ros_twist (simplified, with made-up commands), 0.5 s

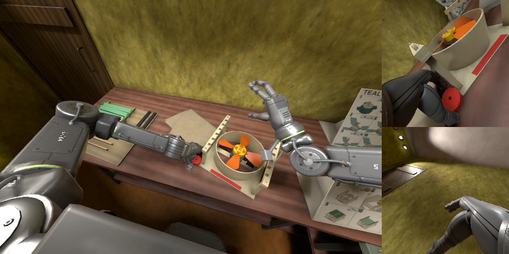R 493 -82 1158, 76 56 -34, 28 20 94, 81, tips 12 -10 103, 20 88 105, 5 90 105, -9 34 55, -18 32 50. L 434 70 833, -2 -3 -100, -83 56 0, 59, tips 13 -3 104, 20 -75 105, 5 -75 105, -9 -34 56, -18 -33 50. Base. Head 14 49. Camera 129 19 1413, 64 16 -75, 24 -97 0

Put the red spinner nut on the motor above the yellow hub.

right_twist: {linear: {x: 0.000, y: 0.000, z: 0.000}, angular: {x: 0.00, y: 0.00, z: 0.00}}
right_gripper: {position: 0.081}
right_thumb: {thumb_x: 0.000, thumb_y: 0.000, thumb_z: 0.000}
right_index: {index_x: 0.000, index_y: 0.000, index_z: 0.000}
right_middle: {middle_x: 0.000, middle_y: 0.000, middle_z: 0.000}
right_ring: {ring_x: 0.000, ring_y: 0.000, ring_z: 0.000}
right_little: {little_x: 0.000, little_y: 0.000, little_z: 0.000}
left_twist: {linear: {x: 0.001, y: -0.001, z: -0.016}, angular: {x: 0.00, y: 0.00, z: 0.00}}
left_gripper: {position: 0.044}
left_thumb: {thumb_x: 0.000, thumb_y: -0.015, thumb_z: 0.000}
left_index: {index_x: 0.000, index_y: 0.016, index_z: 0.000}
left_middle: {middle_x: 0.000, middle_y: 0.016, middle_z: 0.000}
left_ring: {ring_x: 0.000, ring_y: 0.000, ring_z: 0.000}
left_little: {little_x: 0.000, little_y: 0.000, little_z: 0.000}
cmd_vel: {linear: {x: 0.000, y: 0.000}, angular: {z: 0.000}}
head: {pan: 0.00, tilt: 0.00}
